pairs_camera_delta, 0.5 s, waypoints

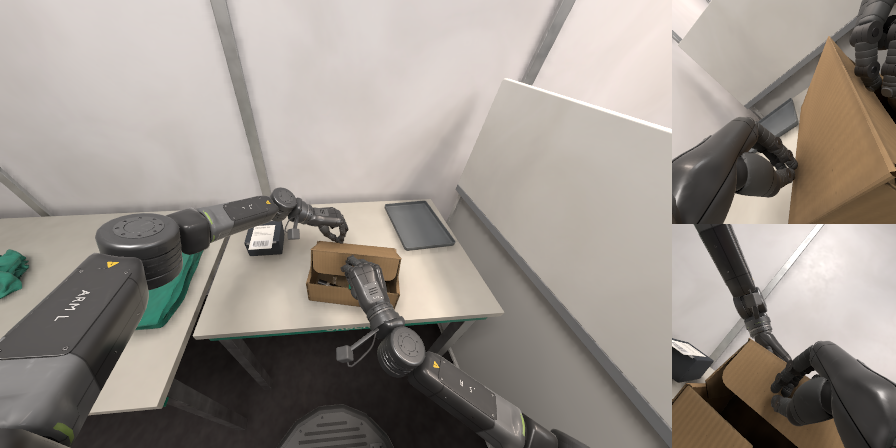R 30 122 586, -29 -11 95, -20 -97 -17, 1, tips 15 37 124, 24 51 125, 7 54 124, -10 40 66, -22 39 59. L 10 47 716, 30 65 69, -93 37 6, 0, tips 15 -42 124, 24 -50 125, 6 -51 125, -10 -41 61, -22 -40 55. Base. Camera 644, 0 -74 -68

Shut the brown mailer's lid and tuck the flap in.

R: position x=+0 y=-3 z=+4 rotation rx=+1.0 ry=+0.0 rz=+0.7 grip=-1 thumb thumb_x=+1 thumb_y=+13 thumb_z=-4 index index_x=-1 index_y=-5 index_z=-2 middle middle_x=-1 middle_y=-6 middle_z=-1 ring ring_x=+0 ring_y=+0 ring_z=-3 little little_x=+1 little_y=+0 little_z=-2 | L: position x=+0 y=+4 z=+1 rotation rx=-0.5 ry=+0.2 rz=+0.2 grip=+1 thumb thumb_x=+2 thumb_y=-14 thumb_z=-6 index index_x=-2 index_y=+7 index_z=-3 middle middle_x=-1 middle_y=+7 middle_z=-4 ring ring_x=+0 ring_y=-1 ring_z=-2 little little_x=+0 little_y=-1 little_z=-2 | base forward=+0 left=+0 turn_left=+0.0
